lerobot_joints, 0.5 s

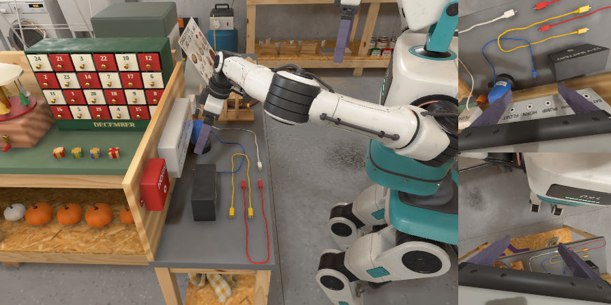R joints 151 33 -102 108 -35 97 -107, 282 -116 368, 0 0 -100, 0 100 0, 128. L joints 111 25 -114 78 -87 72 -112, 622 176 147, 33 10 -94, -29 96 0, 122. Torso joints 296. Base. Camera 224 845 696, 33 -71 -62, -92 -40 -2
{"right_j1.pos": 150.6, "right_j2.pos": 33.5, "right_j3.pos": -101.6, "right_j4.pos": 108.4, "right_j5.pos": -35.5, "right_j6.pos": 97.1, "right_j7.pos": -106.8, "right_grip.pos": 100, "left_j1.pos": 110.7, "left_j2.pos": 25.1, "left_j3.pos": -114.0, "left_j4.pos": 78.0, "left_j5.pos": -86.9, "left_j6.pos": 71.9, "left_j7.pos": -111.6, "left_grip.pos": 95, "t1.pos": 295.9, "forward.pos": 0.0, "left.pos": 0.0, "turn_left.pos": 0.0}

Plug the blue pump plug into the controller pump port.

{"right_j1.pos": 150.6, "right_j2.pos": 33.5, "right_j3.pos": -101.6, "right_j4.pos": 108.4, "right_j5.pos": -35.5, "right_j6.pos": 97.1, "right_j7.pos": -106.8, "right_grip.pos": 100, "left_j1.pos": 100.7, "left_j2.pos": 23.6, "left_j3.pos": -117.0, "left_j4.pos": 74.5, "left_j5.pos": -93.5, "left_j6.pos": 63.1, "left_j7.pos": -109.5, "left_grip.pos": 24, "t1.pos": 295.9, "forward.pos": -0.1, "left.pos": 0.0, "turn_left.pos": 0.0}
